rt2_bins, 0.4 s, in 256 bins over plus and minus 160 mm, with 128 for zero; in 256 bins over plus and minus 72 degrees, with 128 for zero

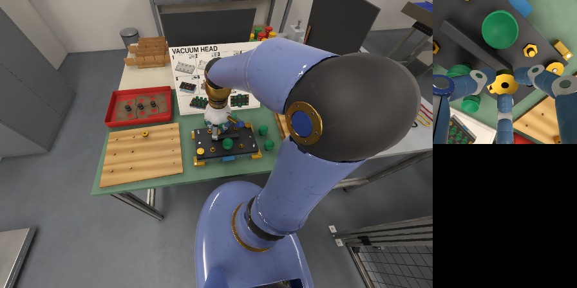R 388 80 126, 1 1 -100, -19 98 1, 23, tips 0 -19 146, 17 10 146, -17 10 146. Base. Head -9 57. Camera 9 141 636, 53 -8 -84, -15 -99 0

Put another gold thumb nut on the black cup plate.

0 107 45 127 128 128 176 241 128 128 128 128 128 128 128 128 128 128 128 128 128 128
